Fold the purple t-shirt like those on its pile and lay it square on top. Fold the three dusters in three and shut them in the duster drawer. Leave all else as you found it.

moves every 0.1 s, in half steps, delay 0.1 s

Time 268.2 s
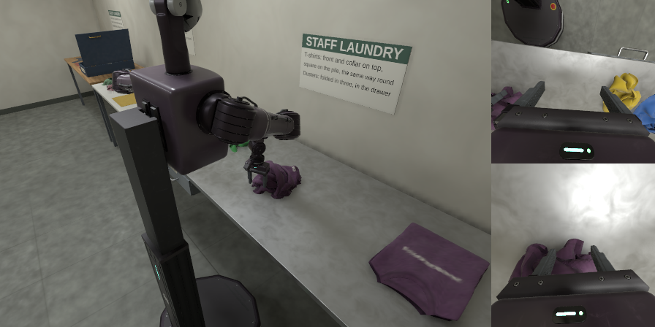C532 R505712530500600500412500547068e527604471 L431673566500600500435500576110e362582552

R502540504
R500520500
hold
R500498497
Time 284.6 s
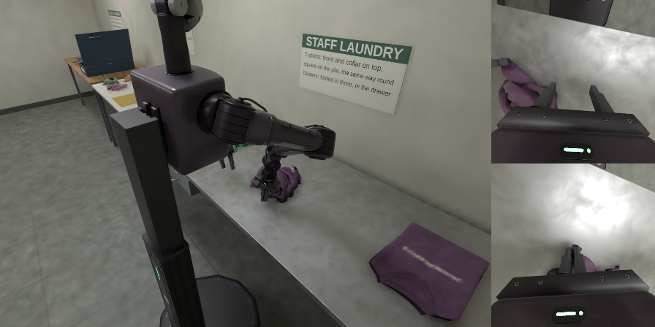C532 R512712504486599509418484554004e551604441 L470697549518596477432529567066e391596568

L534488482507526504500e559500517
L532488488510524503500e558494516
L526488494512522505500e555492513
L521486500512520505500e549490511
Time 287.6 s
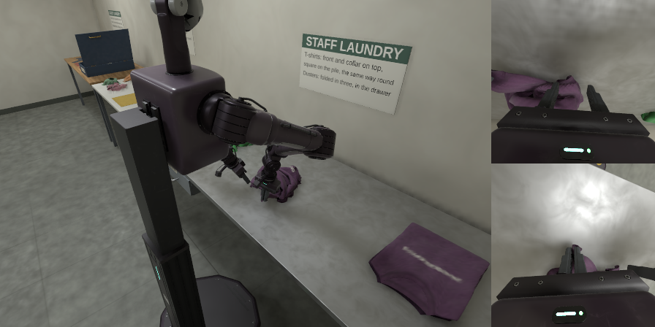C532 R512712504486599509418484554004e551604441 L491710542543587526447500585055e412604569

L514524499510492485500
L522518508
L524516512501500498500
L521516513
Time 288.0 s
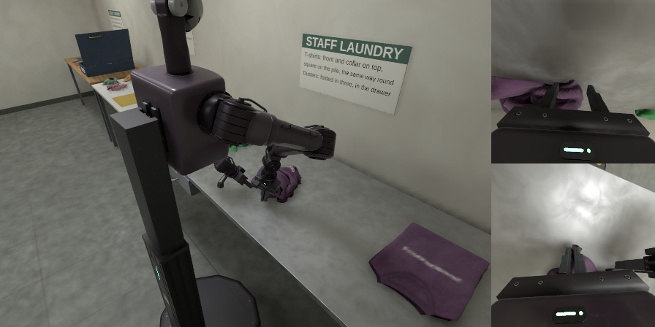C532 R512712504486599509418484554004e551604441 L494716542550579536442500582055e418610566

L521516513
L519514511
L512508505
hold
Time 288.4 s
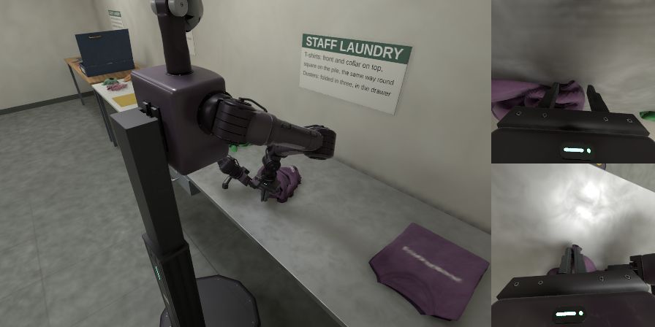C532 R512712504486599509418484554004e551604441 L499720545550579536442500582055e421613564

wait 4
L498498499
hold
L498498499
hold
hold
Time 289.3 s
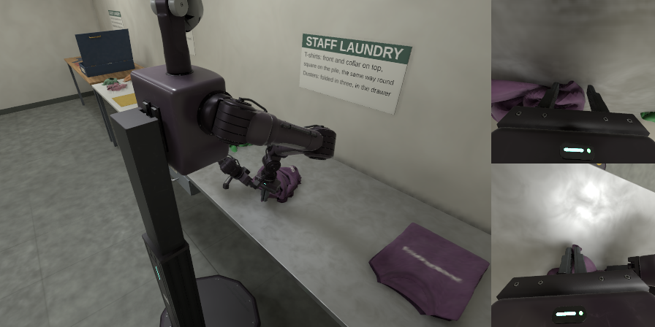C532 R512712504486599509418484554004e551604441 L499720545550579536442500582055e421613564

L498502499
L500504500500500500473
hold
hold
hold
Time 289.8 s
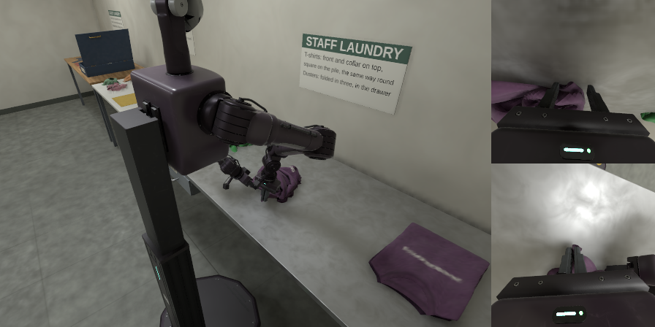C532 R512712504486599509418484554004e551604441 L499720545550579535442500582054e421613564

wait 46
L500498497500500500490
L500498497500500500490
L498498499501500498490
L498500499
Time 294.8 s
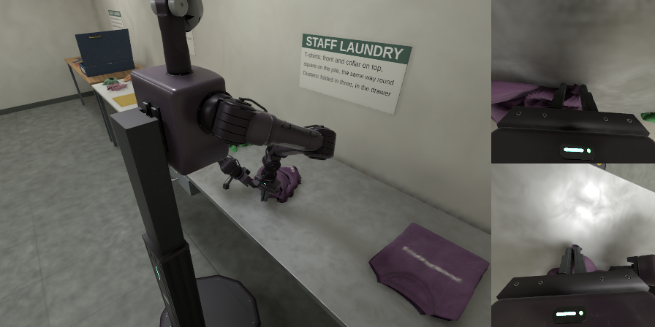C532 R512712504486599509418484554004e551604441 L499720545550579535442500582028e421613564

Le508498499
L500498497500500500491
L501498498502500501491
L498500499502500501495
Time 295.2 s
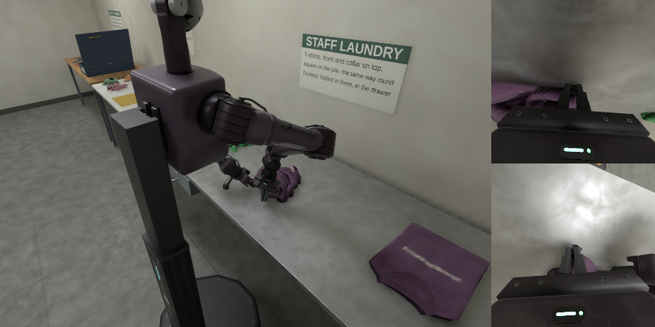C532 R512711504486599509418484554004e551604441 L499720545551578536443500582009e422613564

L497498497500500500500
hold
hold
hold
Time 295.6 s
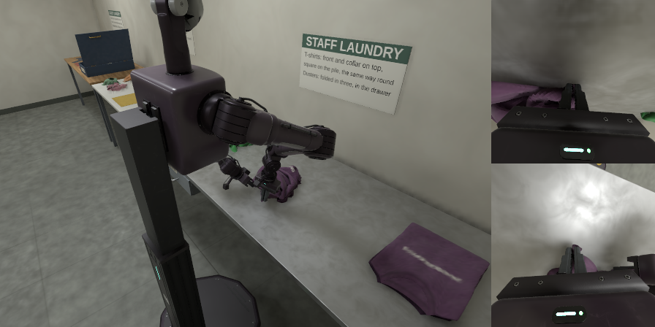C532 R512712504486599509418484554004e551604441 L499720545551578536443500582006e422613564

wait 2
R509476492508502494500 L486468498497504503500
R517454486516504487500 L470434498496510505500
R520444483517504486500 L464420498496512505500e447440531
R523446483516504485500 L467424498498510506500
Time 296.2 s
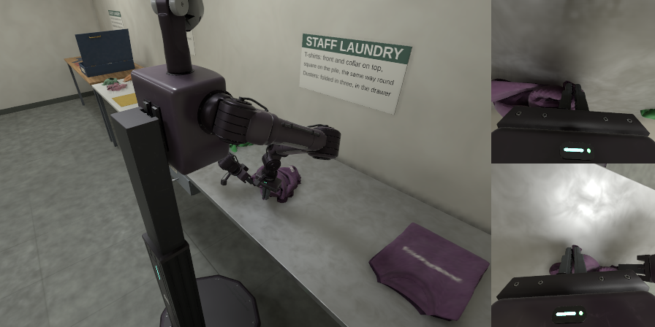C532 R514707503491599515418484554004e554602436 L496714546550580533445500584006e416608567

R530444486517504483500e524464463 L478426505499508502500
R535440487516504482500 L491430511501506498500
R537438487516504482500 L495430512503504497500
R539440489516502482500 L495430512503504497500
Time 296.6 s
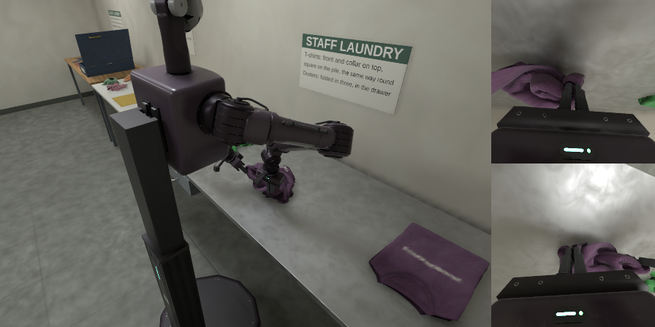C532 R520694500504596526417488555004e559594427 L491698547551581529451500587006e405597571

R537440487516502482500 L495430512501504496500e462460501
R535438487516504482500 L497430510502506494500e463458500
R536438489514504481500 L495432512
R536438489514502481500 L495430512503504497500
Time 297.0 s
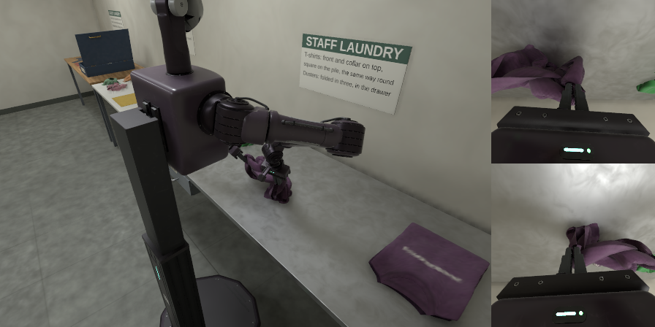C532 R529679497520590538418494556004e562586415 L490680550555579528455500589006e393586571

R537438487516502482500e504468456 L495430512504504495500
R536442489514504483500 L495436509504504495500
R521464491509502489500 L496460505
L499486502
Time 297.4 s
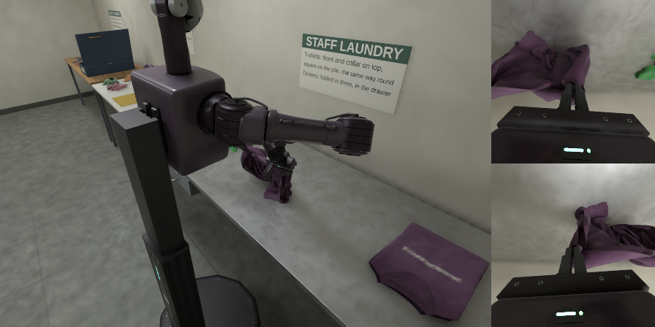C532 R536668495531583546418499557004e563582408 L489668552558577528457500590006e386582569

R501500498
hold
hold
hold
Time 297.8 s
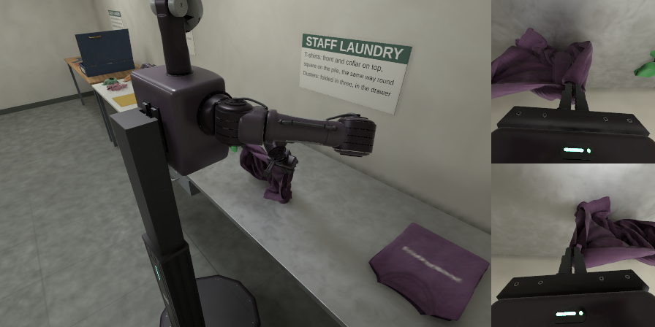C532 R538666495532582547418499557004e563581406 L490666553558577528457500590006e385581569

R495498496
R495498496 L495498496
R497498497
hold
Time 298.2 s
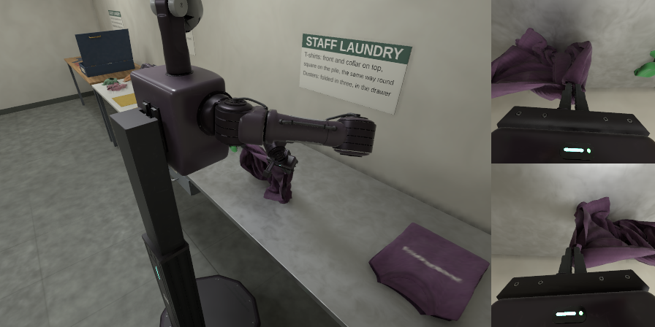C532 R537666495532582547418499557004e563581406 L489666553558577528457500590006e385581569

hold
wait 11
L498498499500504500500
L497498500500512500500
L496496505501518498500
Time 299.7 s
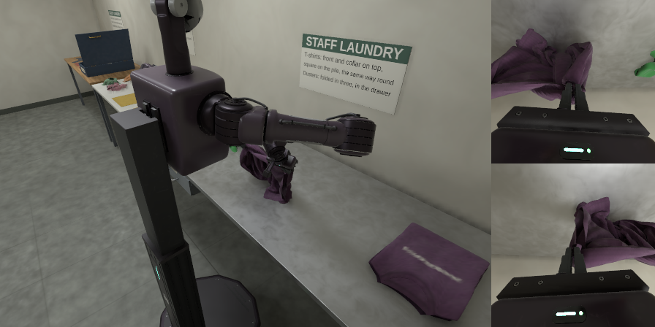C532 R537666495532582547418499557004e563581407 L489666553558577527458500591006e384581568

R497498497 L496494505500522497500
L495496503498522499500
L493496505500522500500
L493496505500522500500
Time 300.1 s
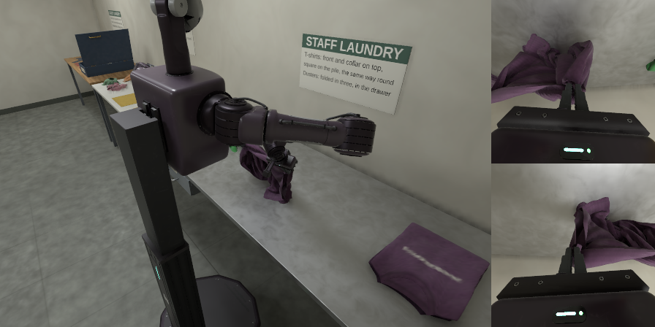C532 R537666495532582547418499557004e563581407 L488665554562576518472500596006e379579566

L495496503500522500500
L495496503500522500500
L496494505500522500500
L495494503500522500500
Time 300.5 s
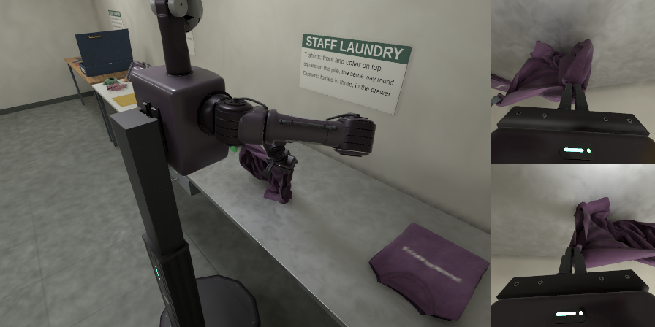C532 R537666495532582547418499557004e563581407 L487665556564577507489500599006e376577564

L493496505500522500500
L493496505500522500500
L495496503500522500500
L495496503500522500500
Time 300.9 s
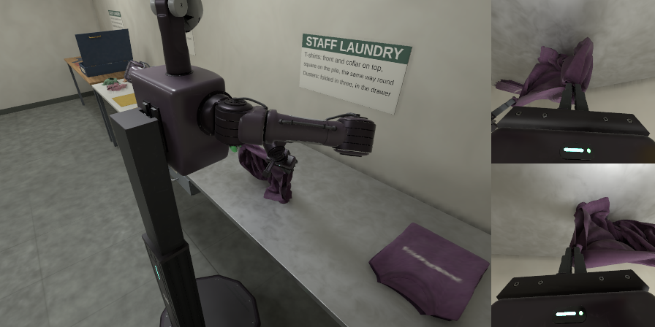C532 R537666495532582547418499557004e563581407 L486664557564577496506500600005e374576563

L495496503500522500500
L493494505501522498500
L493494505501518498500
L493496505
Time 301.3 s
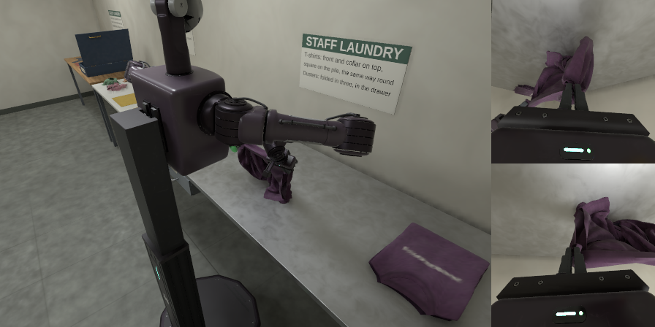C532 R537666495532582547418499557004e563581407 L485664558563576485522500597005e374576563

L492498506
L492500506
L490500505
L490498505
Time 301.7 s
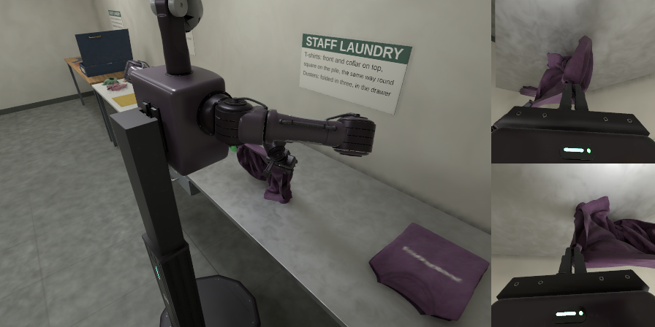C532 R537666495532582547418499557004e563581407 L484663560562576483526500597005e373576563

L492498506
L492498506
L492498506
L491498508
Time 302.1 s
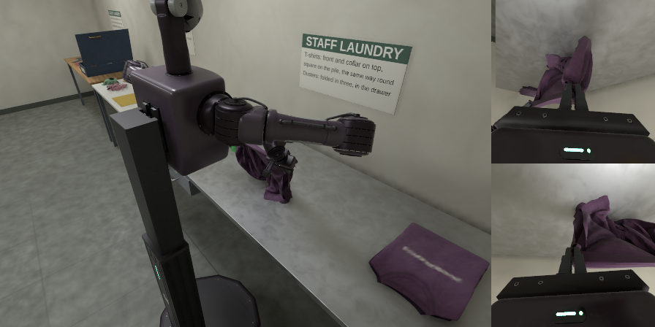C532 R537666495532582547418499557004e563581407 L482664562563576483526500597005e372576562

L491498508
L491498508500500500490
L492498506
L493498505
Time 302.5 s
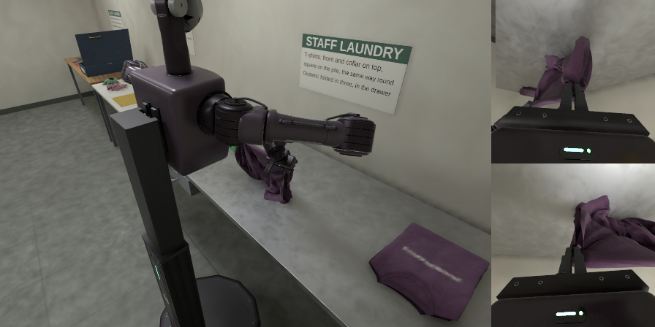C532 R537666495532582547418499557004e563581407 L480664564563576483526500597005e371575561

L492498503
L490498505
L492498506
L492498506
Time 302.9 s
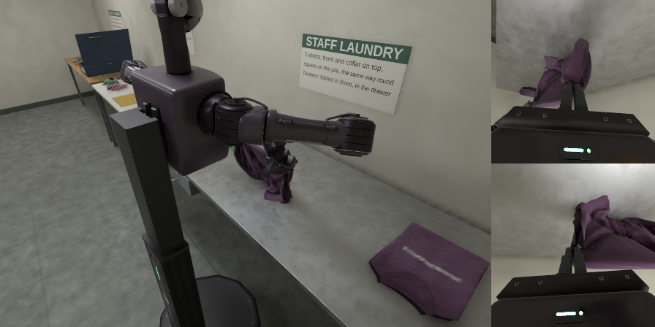C532 R537666495532582547418499557004e563581407 L479664566562576483526500597004e370575560

L492498506
L491498508
L492498506
hold
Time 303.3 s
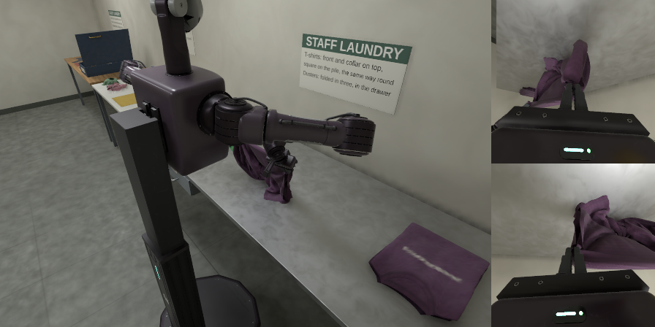C532 R537666495532582547418499557005e563581407 L477664568562576483526500597004e370575560

R501500496498502499490
hold
hold
hold
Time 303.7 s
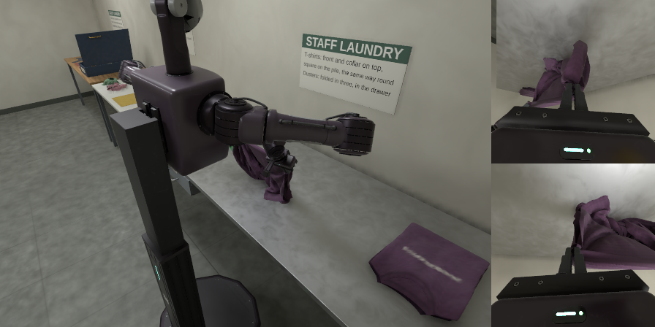C532 R537666495533582547418500558005e563581408 L477664568562576483526500597004e369575560

hold
hold
L498496499
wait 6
L497498500500500500509
